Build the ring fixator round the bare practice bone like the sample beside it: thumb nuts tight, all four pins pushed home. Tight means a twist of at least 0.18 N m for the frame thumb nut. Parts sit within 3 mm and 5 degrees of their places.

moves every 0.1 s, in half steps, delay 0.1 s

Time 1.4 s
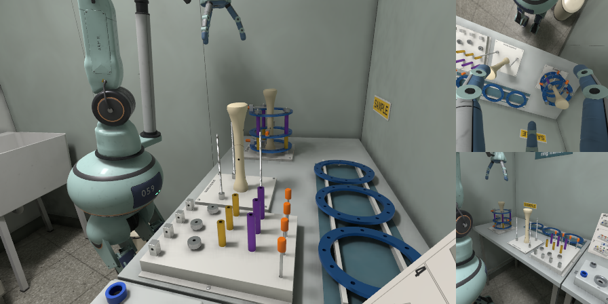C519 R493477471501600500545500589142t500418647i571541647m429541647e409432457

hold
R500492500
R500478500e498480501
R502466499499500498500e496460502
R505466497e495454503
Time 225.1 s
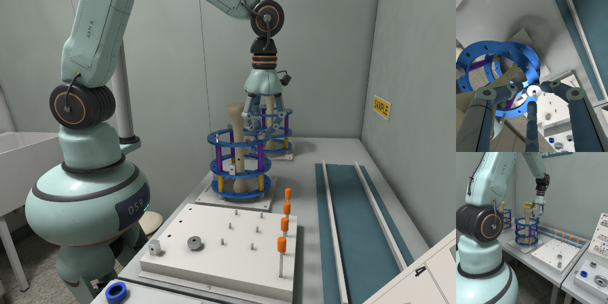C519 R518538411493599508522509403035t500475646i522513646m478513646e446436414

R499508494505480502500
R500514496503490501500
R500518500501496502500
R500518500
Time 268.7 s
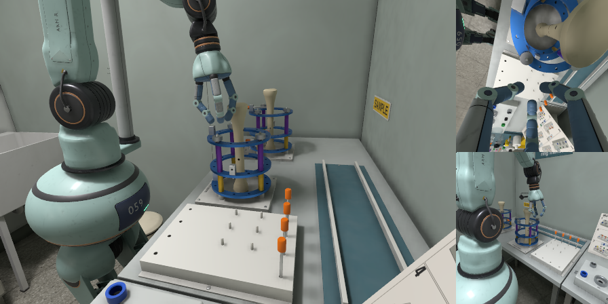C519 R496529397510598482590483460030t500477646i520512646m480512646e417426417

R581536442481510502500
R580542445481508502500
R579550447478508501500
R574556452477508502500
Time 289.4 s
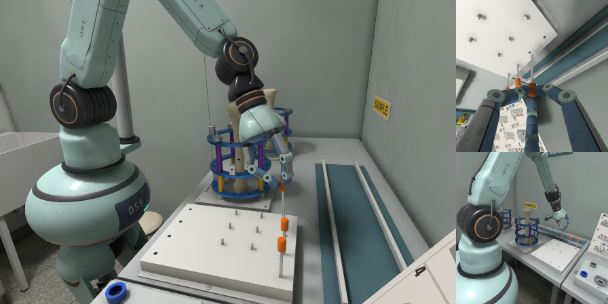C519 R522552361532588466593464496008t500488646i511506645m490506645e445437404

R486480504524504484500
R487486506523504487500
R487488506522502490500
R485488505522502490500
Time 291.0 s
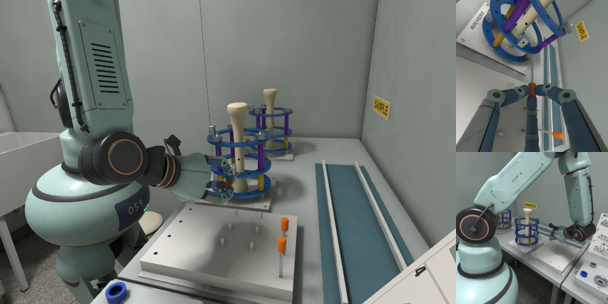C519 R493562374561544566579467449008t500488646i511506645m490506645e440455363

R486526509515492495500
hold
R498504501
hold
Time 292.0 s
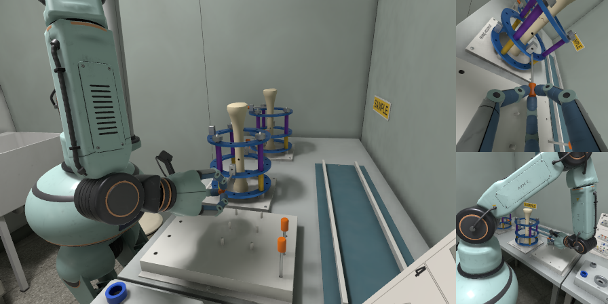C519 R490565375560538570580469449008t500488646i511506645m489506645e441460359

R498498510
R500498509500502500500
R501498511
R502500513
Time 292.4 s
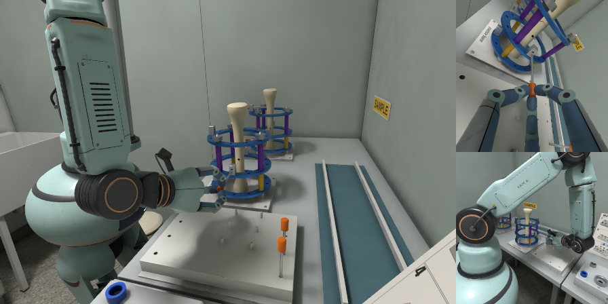C519 R490565378561538570579469448008t500488646i511506645m489506645e441458360

R503500512
R500500500
hold
hold
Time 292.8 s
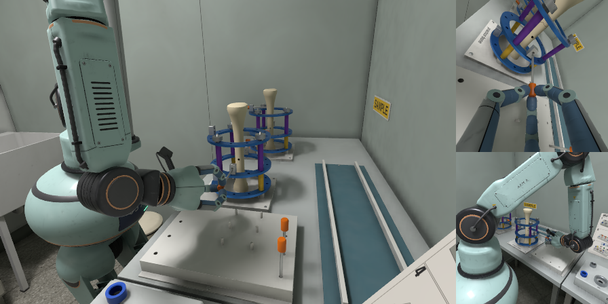C519 R490565378561538570579469448008t500488646i511507645m489506645e441458360

hold
hold
hold
hold
R501500497i485489490
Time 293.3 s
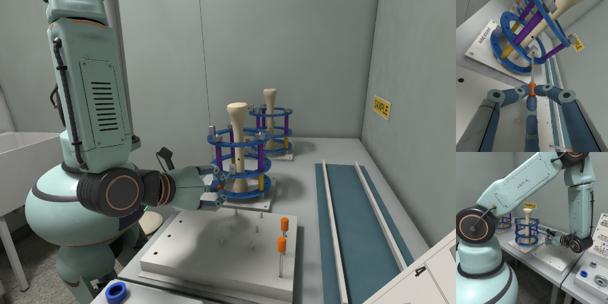C519 R490565379561538570579469448008t500488646i511507645m489506645e441458360

R499500494501498497500
R498500492
R498500492500500500500
R498500496
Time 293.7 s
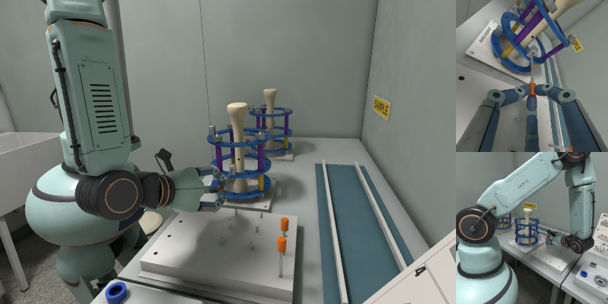C519 R490565377560538570580468448008t500488646i511506645m490506645e441459359

hold
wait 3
R501500502
R503498505
R506498508500498500500
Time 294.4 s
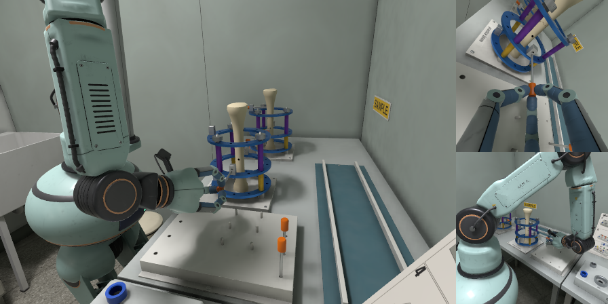C519 R490565377561538570580469448008t500488646i511506645m490506645e441459359

R507498510500496500500
R505500511
R505500511
R502500510
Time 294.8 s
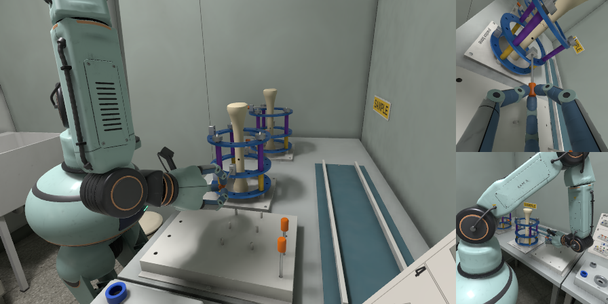C519 R491565380559538571580469450008t500488646i511506645m490506645e443459360

R502500510
R502500510
R503500512
R503500512
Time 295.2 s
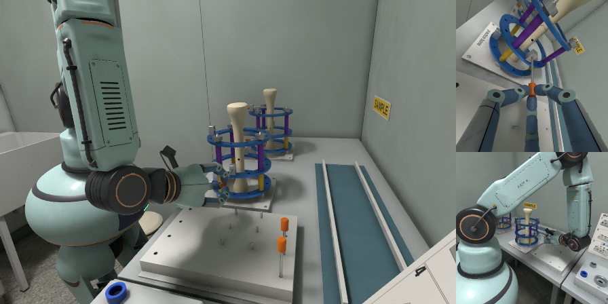C519 R492564382559538571580468450008t500488646i511506645m490506645e443458361

R503500512
R502500510
R502500510
R503500512
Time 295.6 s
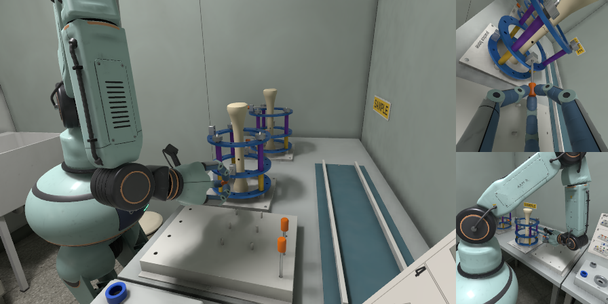C519 R492564384559538571580469450008t500488646i511506645m490506645e444458362

R503500512
R503500512
R503500512
R502500510
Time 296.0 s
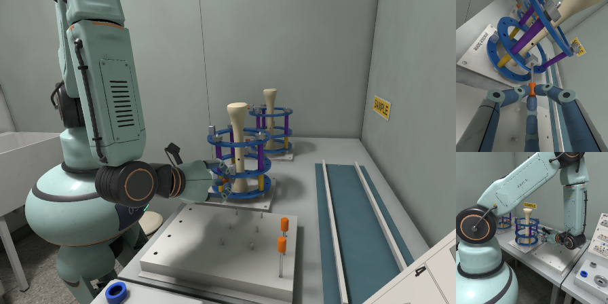C519 R493565387559538571580468450008t500488646i511506645m490506645e445457364

R502500510
R502500510
R503500512
R503500512t499513493i484491490m516490490
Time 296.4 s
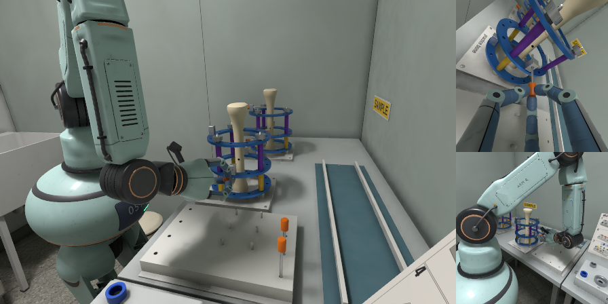C519 R493565389559538571580469450008t500488646i511506645m490506645e446457365

R503500512
R502500510
R502500510
R505500511
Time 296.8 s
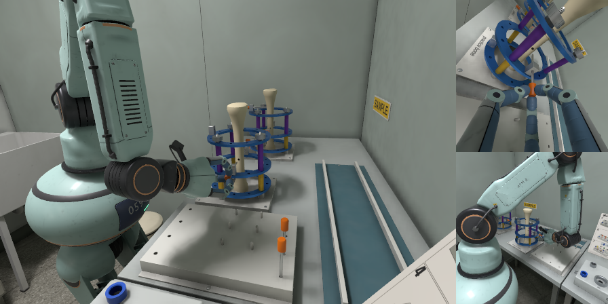C519 R494565392559538571580469450008t500488646i511506645m489506645e447457366

R505500511
R503500512
R502500510
R502500510500502500500
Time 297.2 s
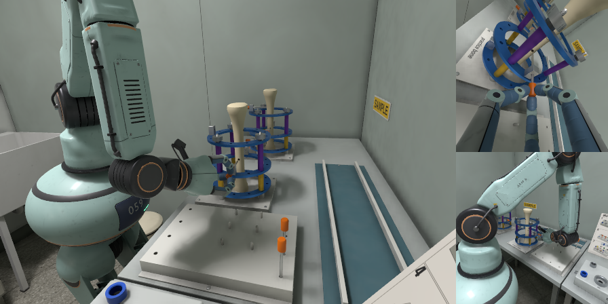C519 R495565394559538571580468450008t500488646i511506645m489506646e448457367

R503500512
R503500512
R503500512
R503500512
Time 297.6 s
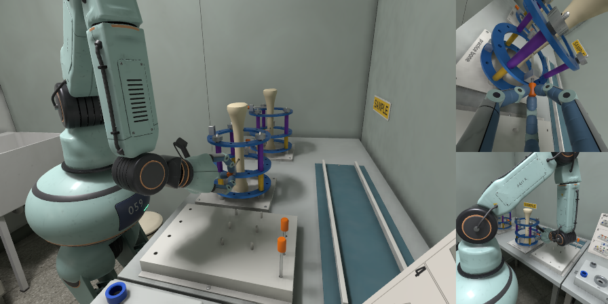C519 R496564396560538571580468449008t500488646i511506645m489506646e449456368

R503500512
R502500510
hold
R501500502
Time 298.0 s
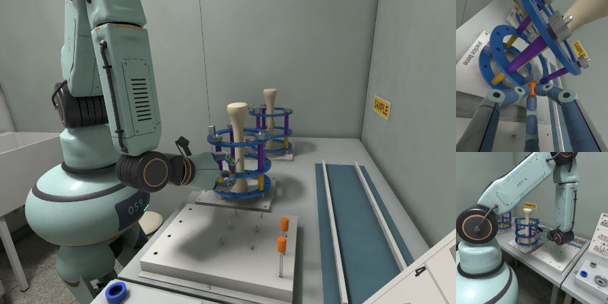C519 R496564398560538571580468449008t500488646i511507645m489506646e450456369

hold
hold
Rt499510495i489493493m512493493
Rt500503498i497498498m504498498
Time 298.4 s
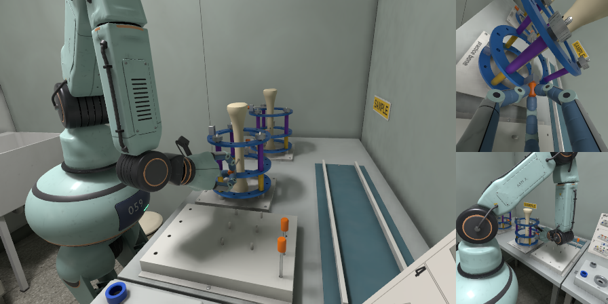C519 R496564398560538571580468449009t500488646i511507645m489506646e450456369

Rt500499500i501501500m499501500
Rt500496500i502501500m497501500
Rt500494500i504502500m495502500
Rt500493500i506503500m494503500
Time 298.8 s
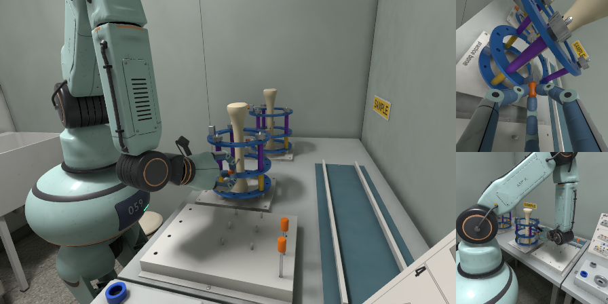C519 R496564398560538571580468449014t500485646i513508646m487507646e450456369

Rt500495501i505503501
Ri503501501m497502501
R498500496
R495498489
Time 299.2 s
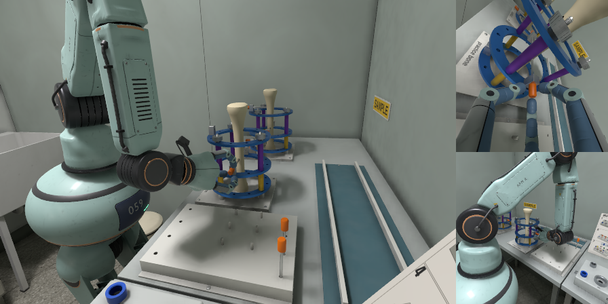C519 R496564399560538571580468449026t500479647i518510646m482510646e449456369

R491496480
R486494476
R490494474498500501500t500498500i501501500m499501500
R503496474493498503500
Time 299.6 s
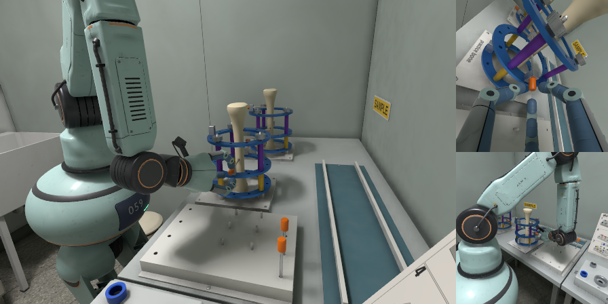C519 R494564394560538570580468449026t500479647i518510647m482510647e447455367

R522498476484498508500
R543498478476496511500i501501500m499501500
R555496481474496515500
R555494494476498514500
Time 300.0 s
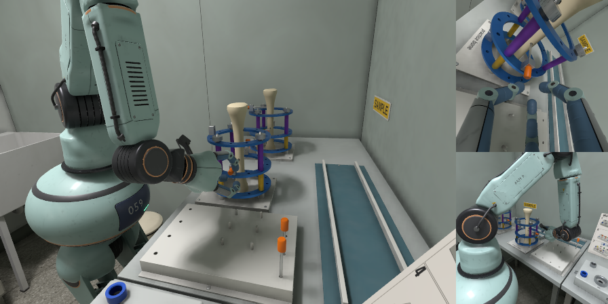C519 R499563389557548567582467454029t500477647i519511647m481511647e446452372

R549494506480498509500
R537496507487498506500
R523496502493500503500
R511498499496500502500
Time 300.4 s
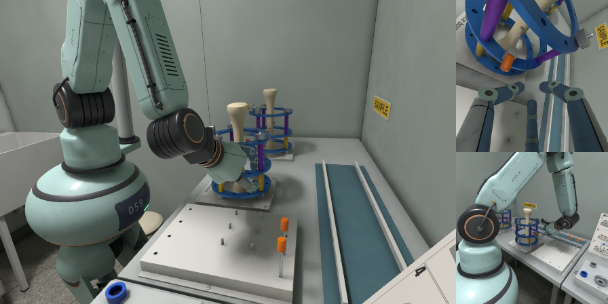C519 R510563389551562560586468461030t500477647i520512647m480512647e449447381

hold
hold
hold
B499498500
B496494500
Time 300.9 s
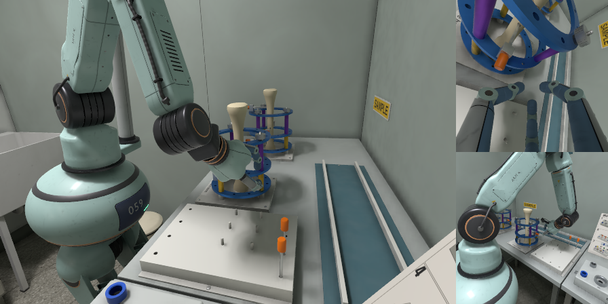C519 R510562389550563559586468461030t500477647i520512647m480512647e448447381

B491488500
B487481500
B483475500
R496498497 B480472500
